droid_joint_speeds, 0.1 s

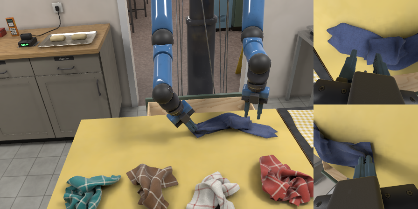R joints 2 32 49 30 -92 -28, 572 -119 836, -16 50 -85, 36 -77 -53, 3. L joints -11 21 78 0 -100 -11, 557 124 873, 0 0 -100, -38 -93 0, 37. Torso joints 741. Base. Camera 1492 -210 1547, -84 -4 -54, -1 100 -7

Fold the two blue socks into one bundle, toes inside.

[0.00, 0.00, -0.01, 0.00, 0.00, 0.00, 1.00, 0.28, 0.10, -0.22, 0.02, 0.12, -0.54, 0.61, 0.000, 0.000, 0.000, 0.00]
